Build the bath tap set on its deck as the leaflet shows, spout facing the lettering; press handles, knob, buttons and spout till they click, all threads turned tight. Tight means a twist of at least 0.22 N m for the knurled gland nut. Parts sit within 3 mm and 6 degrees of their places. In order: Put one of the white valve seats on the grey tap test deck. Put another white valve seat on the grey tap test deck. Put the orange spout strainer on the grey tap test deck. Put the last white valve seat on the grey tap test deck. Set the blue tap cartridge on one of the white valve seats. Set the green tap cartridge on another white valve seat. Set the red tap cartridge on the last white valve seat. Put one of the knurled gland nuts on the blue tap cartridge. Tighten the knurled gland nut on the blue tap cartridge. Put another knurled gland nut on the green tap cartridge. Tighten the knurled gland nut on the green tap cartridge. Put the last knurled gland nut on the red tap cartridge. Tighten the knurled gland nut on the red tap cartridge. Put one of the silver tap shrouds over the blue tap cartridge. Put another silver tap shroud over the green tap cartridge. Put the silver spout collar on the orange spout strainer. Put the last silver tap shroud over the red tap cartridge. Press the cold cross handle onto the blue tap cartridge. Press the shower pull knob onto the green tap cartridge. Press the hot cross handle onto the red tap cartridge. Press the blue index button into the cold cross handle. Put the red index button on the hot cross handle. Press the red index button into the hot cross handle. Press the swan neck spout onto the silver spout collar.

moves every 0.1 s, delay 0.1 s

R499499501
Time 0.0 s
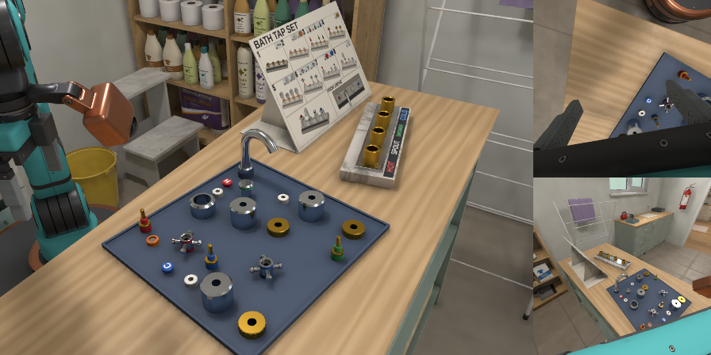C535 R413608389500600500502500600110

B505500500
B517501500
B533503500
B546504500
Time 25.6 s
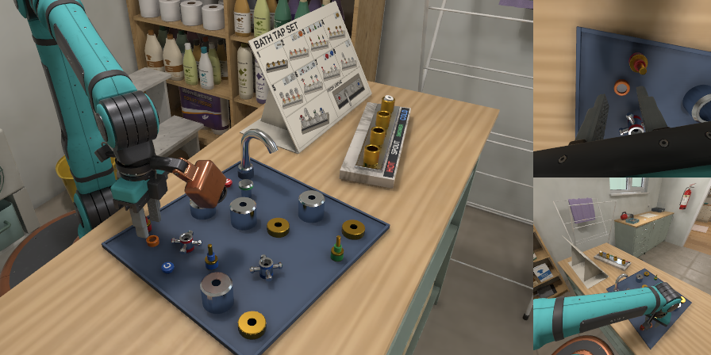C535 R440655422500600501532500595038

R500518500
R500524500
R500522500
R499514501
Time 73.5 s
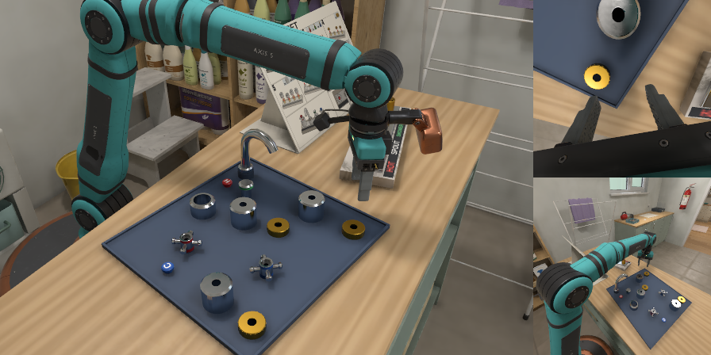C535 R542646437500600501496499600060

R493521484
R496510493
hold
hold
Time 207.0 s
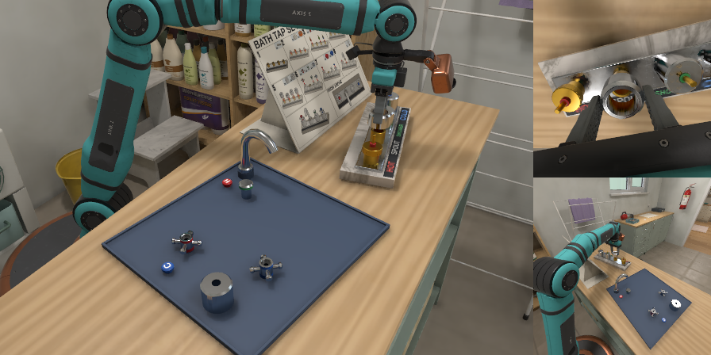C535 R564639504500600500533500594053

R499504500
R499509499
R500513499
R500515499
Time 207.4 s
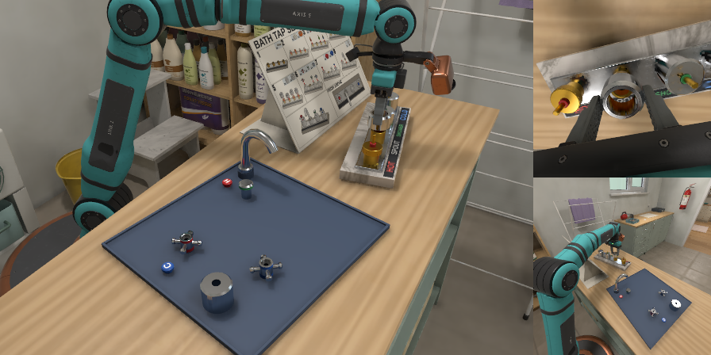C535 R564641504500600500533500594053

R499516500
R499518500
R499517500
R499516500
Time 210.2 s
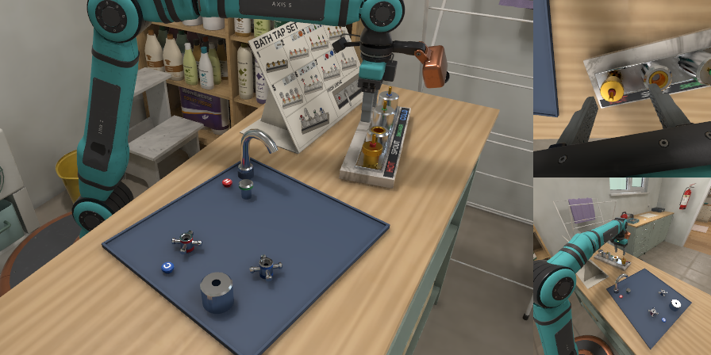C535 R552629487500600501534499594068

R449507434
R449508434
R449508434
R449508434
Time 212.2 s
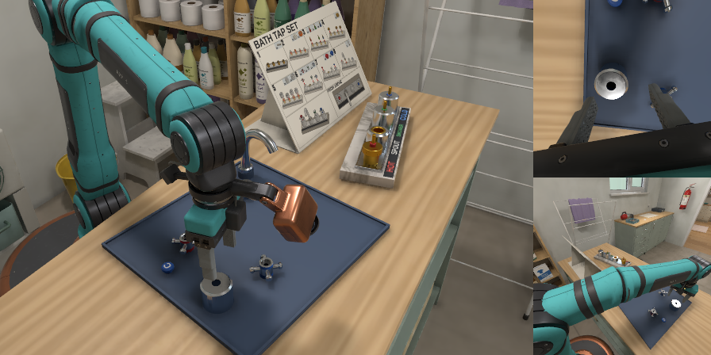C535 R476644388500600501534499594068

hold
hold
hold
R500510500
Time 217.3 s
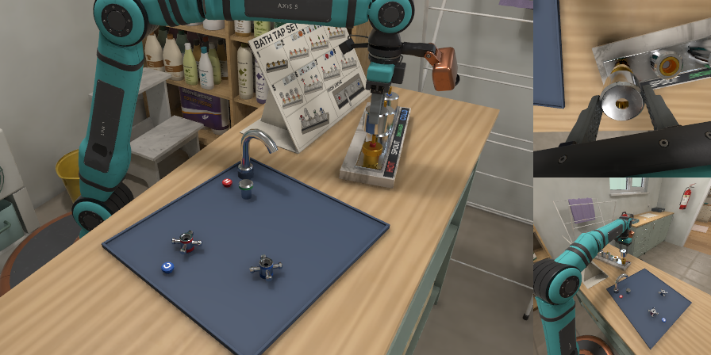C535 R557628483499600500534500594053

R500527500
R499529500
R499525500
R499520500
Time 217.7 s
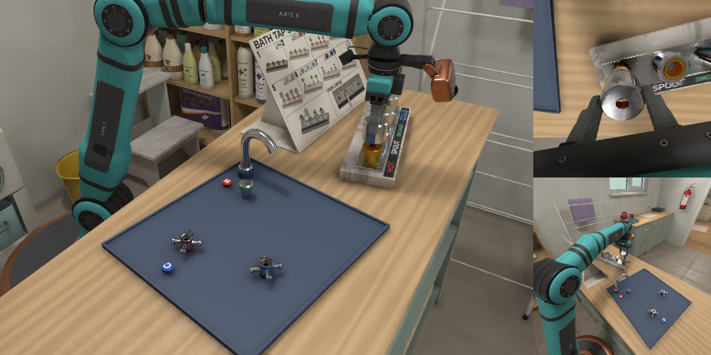C535 R557635483499600500534500594053

R499517500
R499516501
R499516501
R499516501
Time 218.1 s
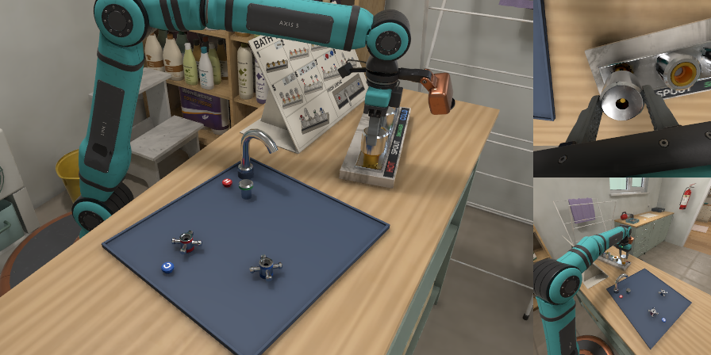C535 R557642482499600500534500594053

R499514501
R499512500
R499509500
R499507500
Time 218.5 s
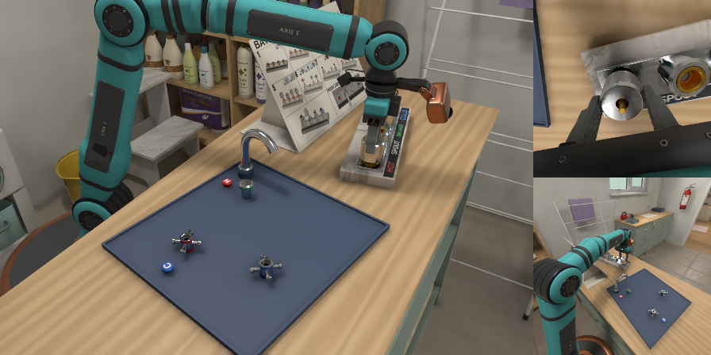C535 R557647483499600500534500594053

hold
R499501501
hold
hold
hold
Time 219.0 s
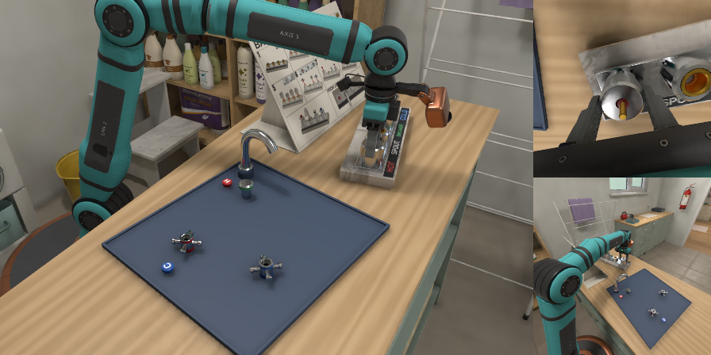C535 R557649482499600500534500594053

R499499501500500500515
hold
hold
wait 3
R499484500
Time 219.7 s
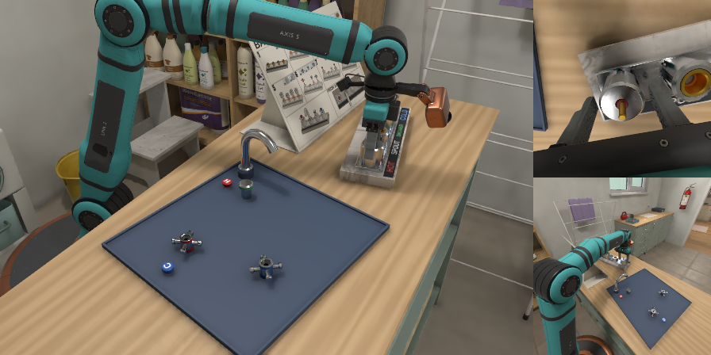C535 R557649483499600500534500594068

R498468499
R494448493500499499500
R487438485500498499500
R475447468500496500500
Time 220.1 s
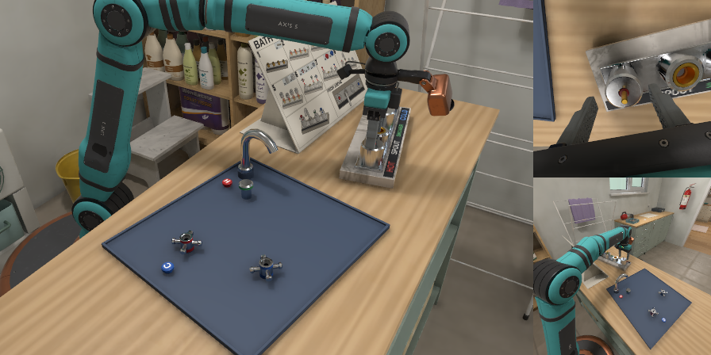C535 R556639481500600500533500594068

R463465451500493500500
R454488438500490500500
R449503433500488500500
R448512432499487500500
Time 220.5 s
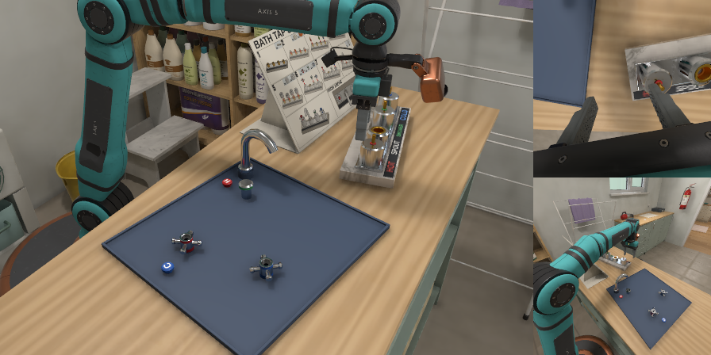C535 R545629466500600501526499597068

R448515431499486500500
R447517431499485500500
R447517431499485501500
R447517431499485501500
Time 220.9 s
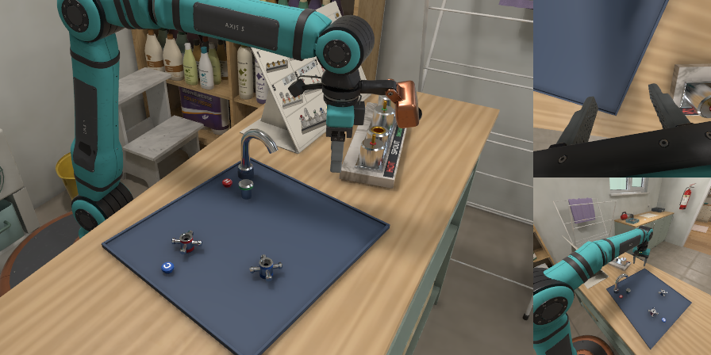C535 R529634445501600501510499599068

R447517431499485501500
R447517431499486500500
R448516432499487500500
R450518435499489500500
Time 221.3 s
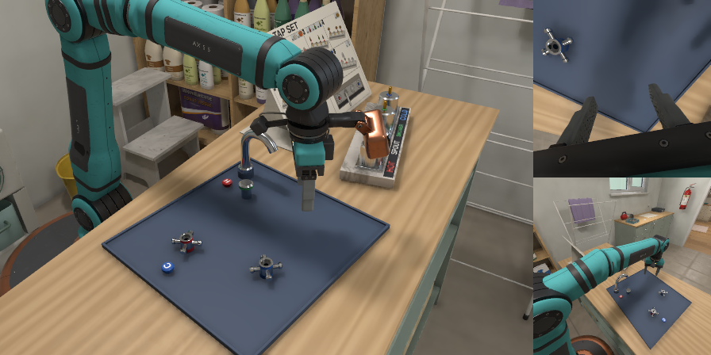C535 R512640423500600501494499600068

R454520439499490500500
R463523452
R473524466500495501500
R484518481
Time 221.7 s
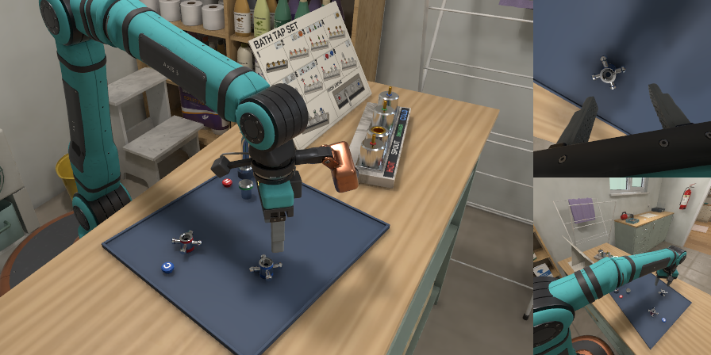C535 R498646404500600501484500599068

hold
R497503498499500500500
hold
hold
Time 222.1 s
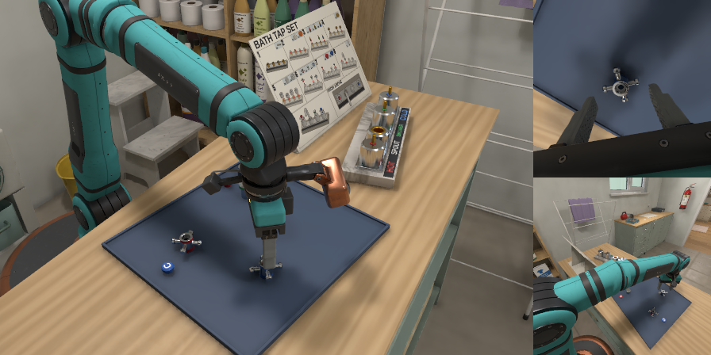C535 R496650401500600500482500598068

hold
R499509500500499500472
R500518499500498500500
R500523499
R500521500
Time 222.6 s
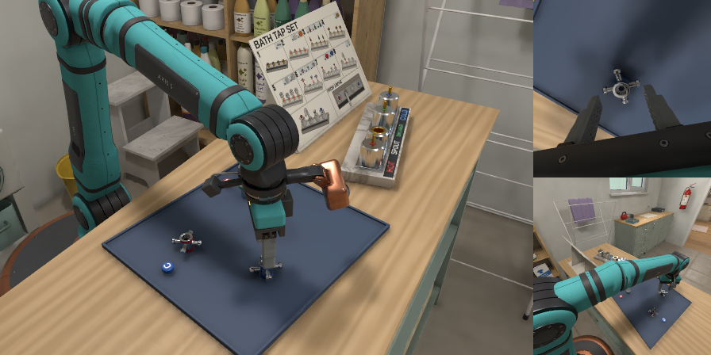C535 R496652401500600500482500598045

R499514501
hold
hold
hold
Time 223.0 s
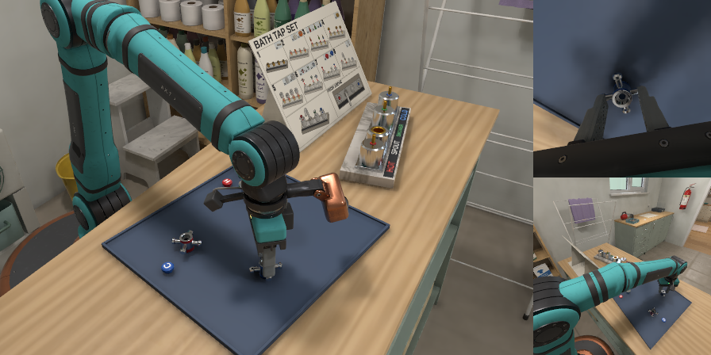C535 R496658401500600500481500598040

hold
R499499501500500500460
hold
hold
hold
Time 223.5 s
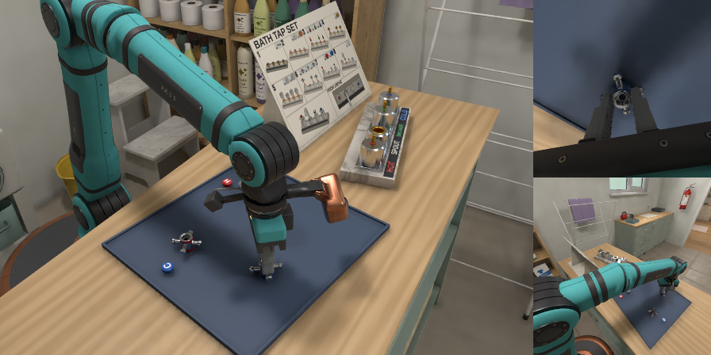C535 R496658401500600500481500598024

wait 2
R501485503
R504471509
R513461526500501500500
R523460544500503500500
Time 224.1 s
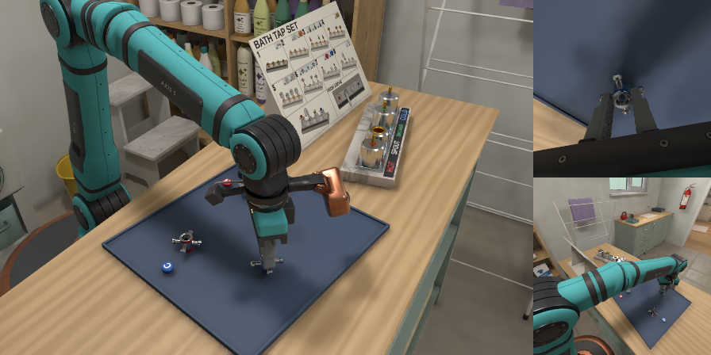C535 R497654402500600500481500598024

R532468561500504500500
R538476570500505500500
R540482575500506499500
R541486576500507499500
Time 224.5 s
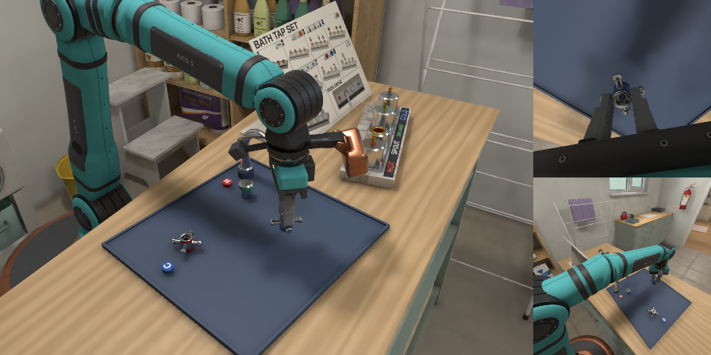C535 R507644420499600500485500599024

R541486577501508499500
R541487577501509500500
R541487578501509500500
R542487578500509500500
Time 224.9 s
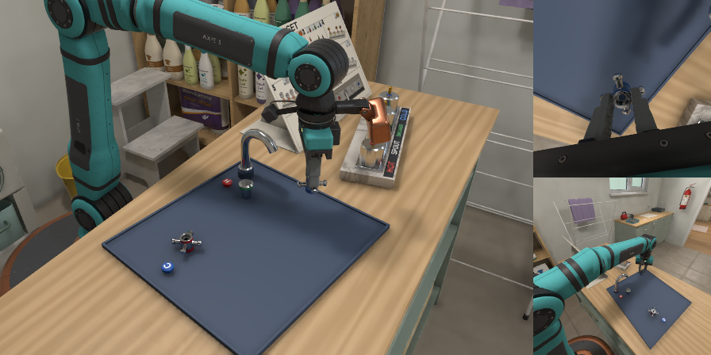C535 R520640443499600500494500600024

R542486578500510499500
R542487578501510499500
R541487578501510499500
R542487578501510499500
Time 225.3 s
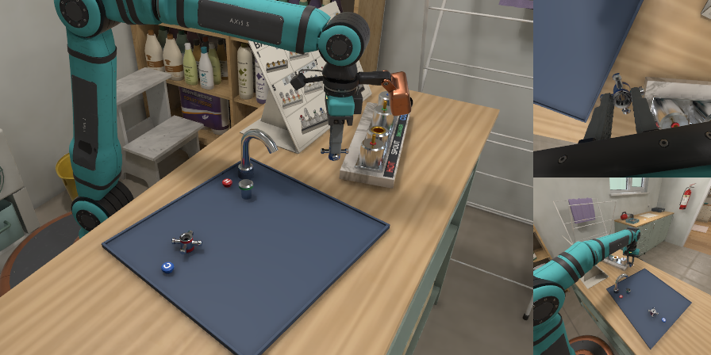C535 R534636468500600499505501600024

R542487578501510500500
R542487578501510500500
R542488577500509500500
R542487577500509499500
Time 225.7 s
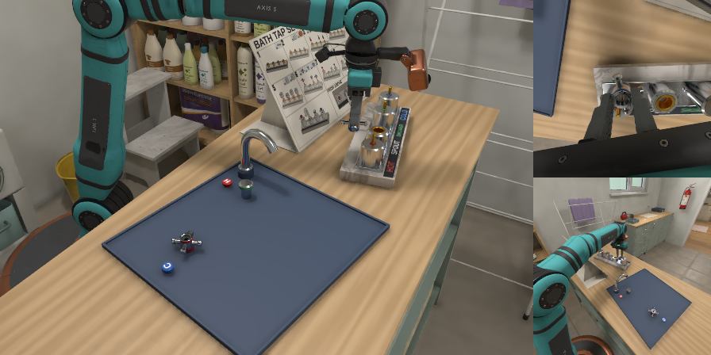C535 R548633492499600500516500599024

R541487577500509499500
R541487578501509500500
R542488577501508500500
R542488577501507500500
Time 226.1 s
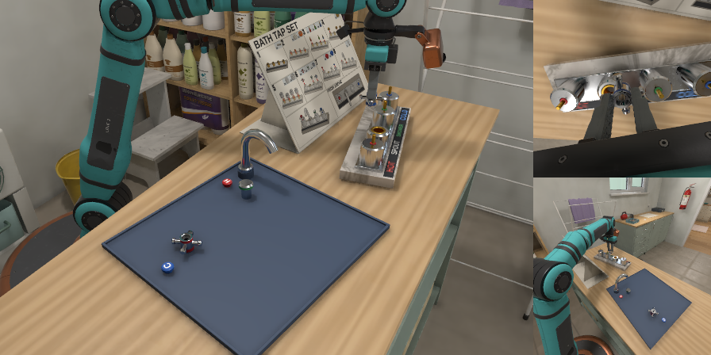C535 R561629516500600499525501597024

R540490574501506500500
R537493569501505500500
R530502556501504500500
R521509541
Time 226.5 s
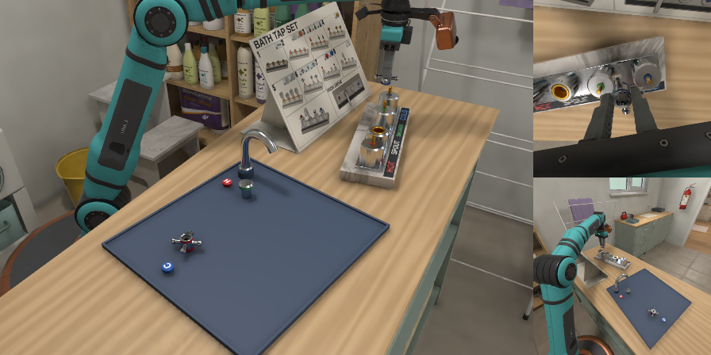C535 R575626539499600500531500595024

R512510523500502499500
R505505511500501499500
R501501503
hold
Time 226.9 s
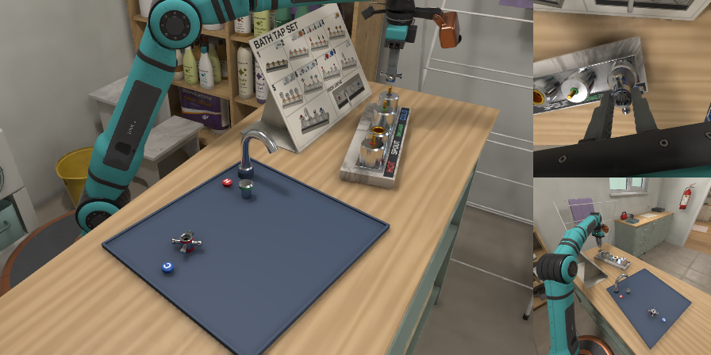C535 R579629547500600500533500594024

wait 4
R499499499
R499499498
hold
hold
hold
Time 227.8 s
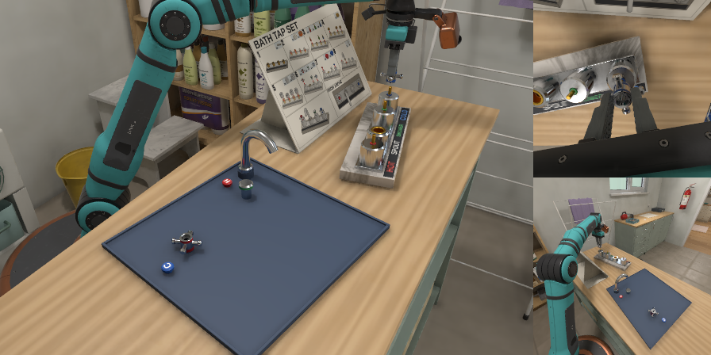C535 R579629546500600500533500594024

hold
R499503499
R499508498
R499512498
R499514498
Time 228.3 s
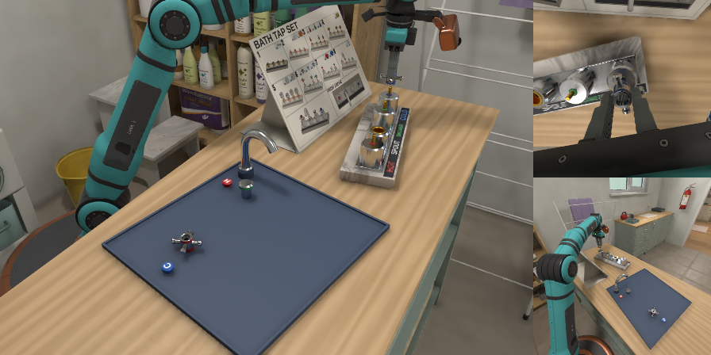C535 R579631546500600500533500594024

R499515499
R499514499
R499512499
R499508500
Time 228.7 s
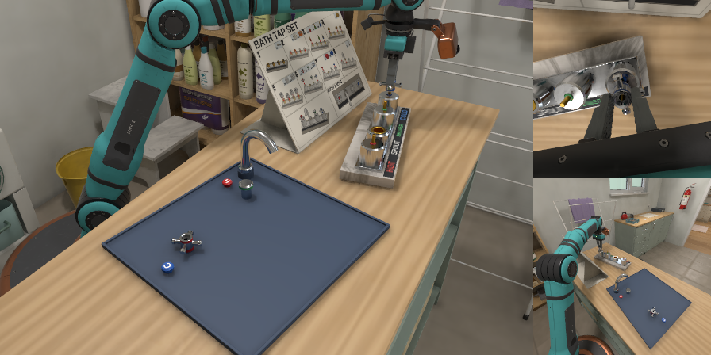C535 R579636546500600500533500594024

R499504500
hold
hold
hold
R499502499
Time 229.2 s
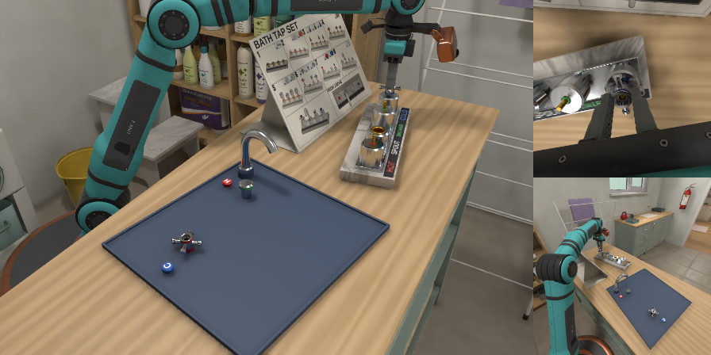C535 R579638546500600500533500594024

R499505499
R499509499
R498511499
R498512500
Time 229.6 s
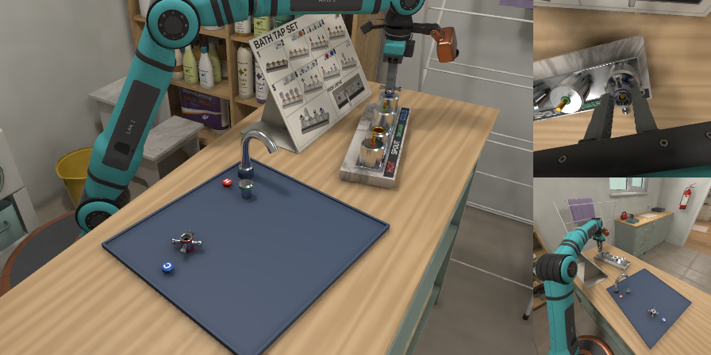C535 R579638546501600500533500594024

hold
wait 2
R498506499
R498502499
R498498499
